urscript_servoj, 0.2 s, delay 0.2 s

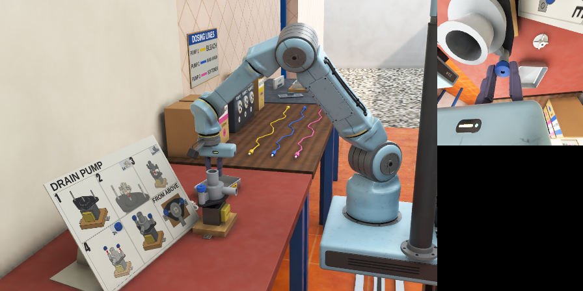R joints -43 33 -44 108 14 59 56, 525 92 153, 0 1 -100, 100 4 0, 23. Torso joints 545. Base. Camera 51 1283 643, 33 -89 -30, -94 -33 -5
servoj([-0.7514, 0.5731, -0.7719, 1.8835, 0.2374, 1.0384, 0.9764])
rq_move(174)
set_torso([0.545])
set_base([0.000, 0.000, 0.0000])

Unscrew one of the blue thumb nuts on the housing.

servoj([-0.5825, 0.4902, -0.4886, 1.8908, 0.0539, 0.9663, 0.2602])
rq_move(255)
